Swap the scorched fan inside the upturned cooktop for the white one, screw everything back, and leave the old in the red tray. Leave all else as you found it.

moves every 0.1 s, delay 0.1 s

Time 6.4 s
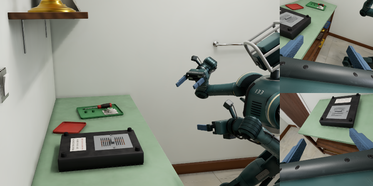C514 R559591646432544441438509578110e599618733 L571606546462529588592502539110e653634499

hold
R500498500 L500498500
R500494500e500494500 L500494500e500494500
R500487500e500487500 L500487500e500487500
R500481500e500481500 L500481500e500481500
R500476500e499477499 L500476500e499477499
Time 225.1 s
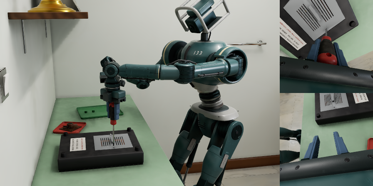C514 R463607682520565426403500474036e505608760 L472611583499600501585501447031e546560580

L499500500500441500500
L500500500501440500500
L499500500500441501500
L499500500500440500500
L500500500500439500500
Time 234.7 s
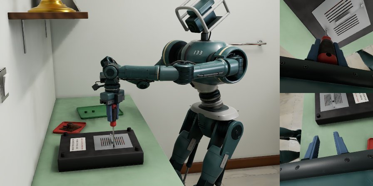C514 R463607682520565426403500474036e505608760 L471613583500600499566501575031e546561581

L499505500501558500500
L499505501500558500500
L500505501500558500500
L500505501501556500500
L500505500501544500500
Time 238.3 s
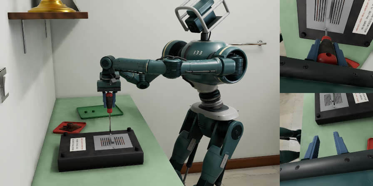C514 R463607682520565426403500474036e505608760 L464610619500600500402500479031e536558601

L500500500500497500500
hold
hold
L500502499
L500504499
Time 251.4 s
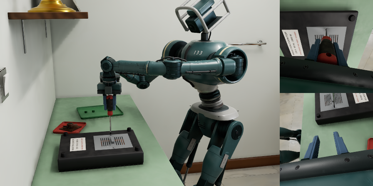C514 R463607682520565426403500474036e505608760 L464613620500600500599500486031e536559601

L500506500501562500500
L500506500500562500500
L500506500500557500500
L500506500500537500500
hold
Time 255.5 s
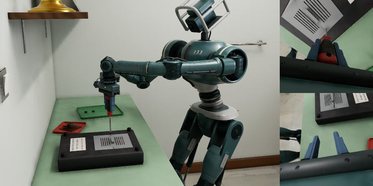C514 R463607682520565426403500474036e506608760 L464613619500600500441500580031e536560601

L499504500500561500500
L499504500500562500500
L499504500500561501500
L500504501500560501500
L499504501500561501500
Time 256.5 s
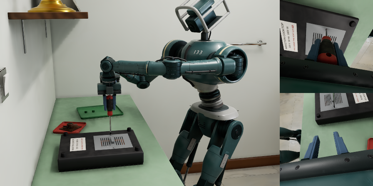C514 R463607682520565426403500474036e506608760 L464613620500600500600500507031e536559602

L500504501500561500500
L499505500500561500500
L500504500501562500500
L500504500501558500500
L500499500501537500500
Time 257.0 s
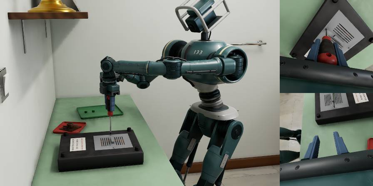C514 R463607682520565426403500474036e506608760 L464613619500600500554500416031e537559601

L499495501500511500500
L499494501500480500500
L500495501500455500500
L500498500501443500500
L499499500501441500500
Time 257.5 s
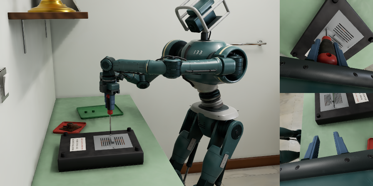C514 R463607682520565426403500474036e506608760 L464611620500600500562500422031e536558601

L499500500500440500500
L500500501500441500500
L500500500500440500500
L499500499500440500500
L499500500500440500500
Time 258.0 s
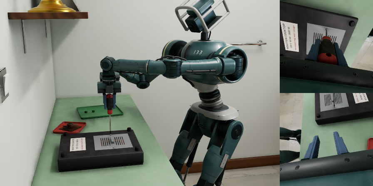C514 R463607682520565426403500474036e506608760 L464611620500600501599500516031e536558601

L499500500500440500500
L500500499500440500500
L500500499500439500500
L500499499500440500500
L500499500500440500500
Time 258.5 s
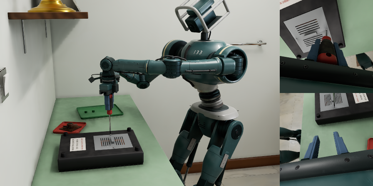C514 R463607682520565426403500474036e506608760 L464611619500600500523500597031e536558602

L500500500500440500500
L501500500500440500500
L501500499500440500500
L501500499500440500500
L500500500500440500500
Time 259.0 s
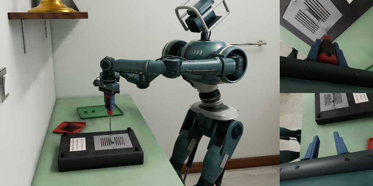C514 R463607682520565426403500474036e506608760 L464611619500600500433500575031e536558601

L500500500500440500500
L501499500500440500500
L501499500500444500500e501504498
L501500500500464500500
L500501500500486500500
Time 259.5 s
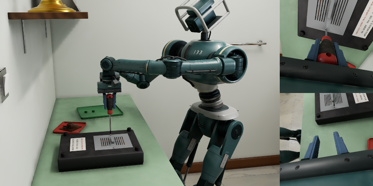C514 R463607682520565426403500474036e506608760 L464611619500600500404500471031e537558601

L500500500
hold
hold
L499502499
L499505499
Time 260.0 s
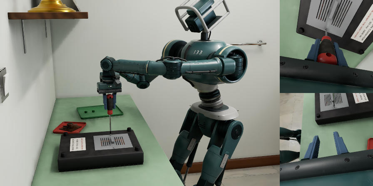C514 R463607682520565426403500474036e506608760 L464611619500600500406500466031e537559601

L499507500
L499506500500504500500
L499505499500523500500
L499504499500545501500
L499504500500557501500
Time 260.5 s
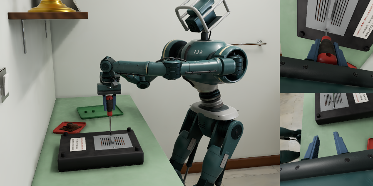C514 R463607682520565426403500474036e506608760 L464613619501600500401501487031e536560602

L498505500500560501500
L498504500500561500500
L498504500500560501500
L499504501500561501500
L499504501500560501500
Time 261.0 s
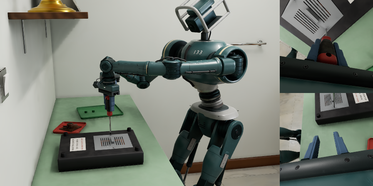C514 R463607682520565426403500474036e506608760 L464613619501600501440500580031e536560602

L499504501500561501500
L499504501500561501500
L499504501500560501500
L499505501500561501500
L500504500500562500500
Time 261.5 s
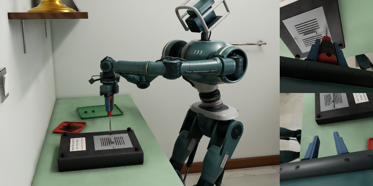C514 R463607682520565426403500474036e506608760 L464613620500600500531500595031e536559602

L500504500501561500500
L500504500501560500500
L500505500500560500500
L500504500500560500500
L500504499501561500500
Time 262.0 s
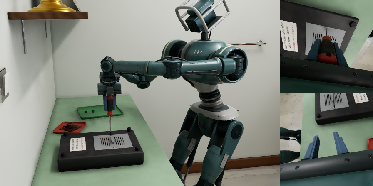C514 R463607682520565426403500474036e506608760 L464613620500600500600500507031e536559601

L500504499501561500500
L500505499500561500500
L500505500500561500500
L500504499500557500500
L500499499500537500500
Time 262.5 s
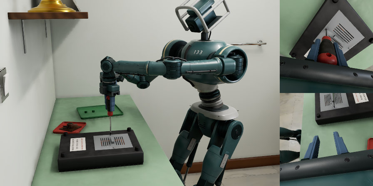C514 R463607682520565426403500474036e506608760 L464613619500600500554500416031e537559601

L500495500500511500500
L500494500500480500500
L500496501500455500500
L500498501500443500500
L499499501500441500500
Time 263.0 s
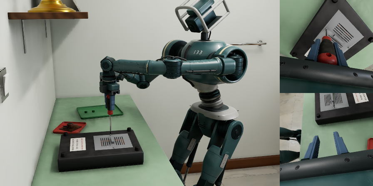C514 R463607682520565426403500474036e506608760 L464612619500600500570500428031e537558600

L499500501500440500500
L499500501500440500500
L500500501500440500500
L500500500500440500500
L499499500500440501500
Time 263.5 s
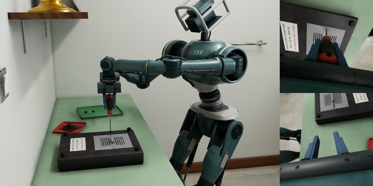C514 R463607682520565426403500474036e506608760 L464612620500600500596500527031e536558601

L499499500500440501500
L499500499500440500500
L499500499501440500500
L499500500501440500500
L500500500500440500500
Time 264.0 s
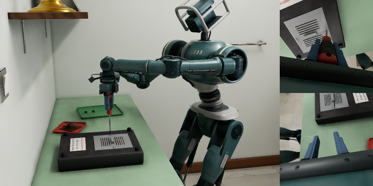C514 R463607682520565426403500474036e506608760 L463611620500600501523499597031e536558602

L500500499500440500500
L500500499500440500500
L500500499500440500500
L500500499500440499500
L500499499500440500500
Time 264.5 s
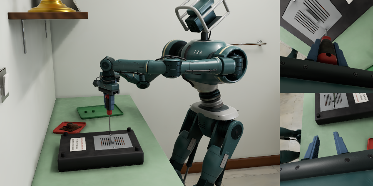C514 R463607682520565426403500474036e506608760 L463612619500600500426500567031e536558601

L501499499500440500500
L501501499500440500500
L501503500501444500500
L500506500500464500500
L500508500500486500500
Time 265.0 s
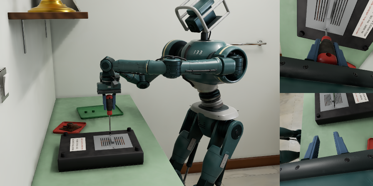C514 R463607682520565426403500474036e506608760 L464612619500600500404500472031e536558601

hold
hold
L500507500
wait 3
L500507500500504499500
L500507500500522499500
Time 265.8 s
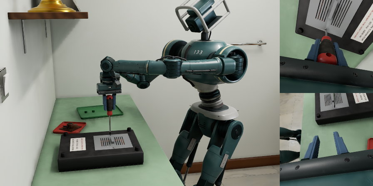C514 R463607682520565426403500474036e506608760 L464613619500600500406500466031e536558601

L500507500500543500500
L500507500500554500500
L499507500500557500500
L498506500500557500500
L498505500500558500500
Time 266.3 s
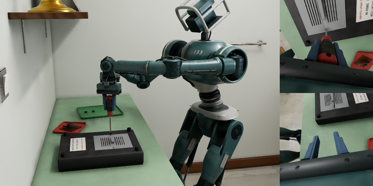C514 R463607682520565426403500474036e506608760 L464613619500600500406500533031e536559602

L499506501500557501500
L499506501500557501500
L499506501500557501500
L499506501500557501500
L499505501500557501500
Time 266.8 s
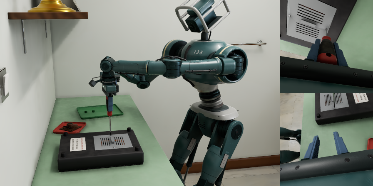C514 R463607682520565426403500474036e506608760 L464613619500600500478500597031e536559602

L499505500501558500500
L499505500501557500500
L500505501500557501500
L500505501500558501500
L500505500501557500500
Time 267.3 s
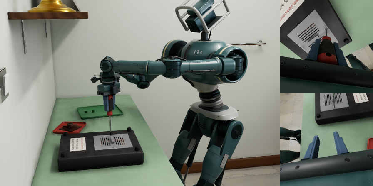C514 R463607682520565426403500474036e506608760 L464613620501600500562499579031e536559602

L500505500501557500500
L500505500500557500500
L500505500500557500500
L500505500500557500500
L500505499501557500500
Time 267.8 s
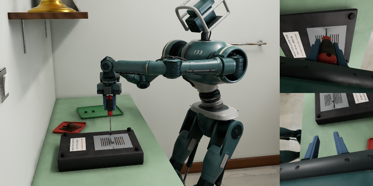C514 R463607682520565426403500474036e506608760 L464613620500600500600500490031e536559601

L500504499501556500500
L500504499500557500500
L500504500500554500500
L500504500500536500500
hold
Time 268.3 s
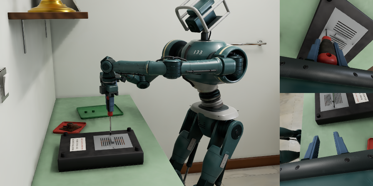C514 R463607682520565426403500474036e506608760 L464613619500600501539501408031e537559601

hold
hold
L500504500500508500500
L500504500500513500500
L500504500500516500500
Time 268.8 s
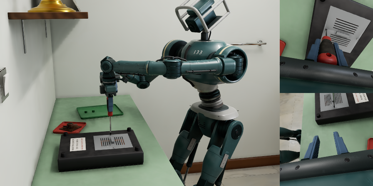C514 R463607682520565426403500474036e506608760 L464613619500600501525501403031e537559601

L500504500499516500500
L500504500499516500500
L500504500500515500500
L500504499500511500500
L500500500500500500500
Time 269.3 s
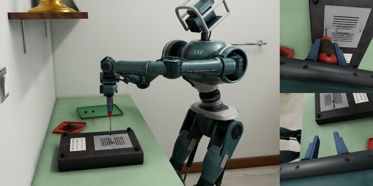C514 R463607682520565426403500474036e506608760 L464613619500600501501501400031e537559600

hold
hold
hold
hold
L500499500
L499495500
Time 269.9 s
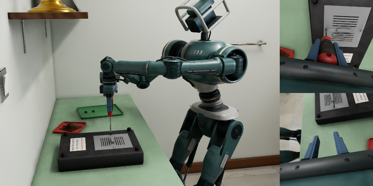C514 R463607682520565426403500474036e506608760 L464613619500600501502501400031e537559600

L499490501
L500487501
R501500499500500500520 L500488500500496500500
R504498495501499500500 L500492499500477500500
R509496489502498501500 L500497500500457500500
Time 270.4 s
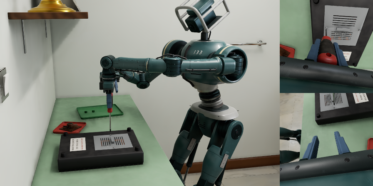C514 R463607682520565426403500474040e506608760 L464609619500600501503501400031e537556601

R518492479504496502500 L500500500500445500500
R526489470505494502500 L500500500500444500500
R531487463506492502500 L500500500500443500500
R532486461506491503500e480497468 L500500500500443500500
R532485461506492503500e478491469 L500500500501443500500
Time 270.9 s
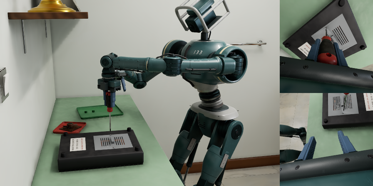C514 R475602668525571435407500464056e500606754 L464608619500600500586500450031e537556601

R531485463506493502500e477485470 L500500500501444500500
R530486464506493502500e478483467 L500500500500442500500
R527487467505493502500e480481470 L500500500500443500500
R521490475504494502500e485483477 L500499500500442500500
R513494485 L500499500500443500500
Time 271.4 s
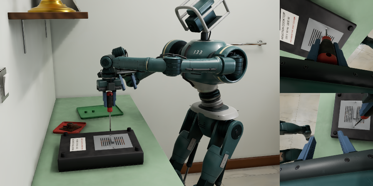C514 R490595649529579446412500452056e488599737 L464608619500600501588500547031e537556601

R506497493501498500500 L500500501500443500500
L500500501500447500500
R500500499 L501499500501465500500
L503498502503484500500
L507498505507494501500
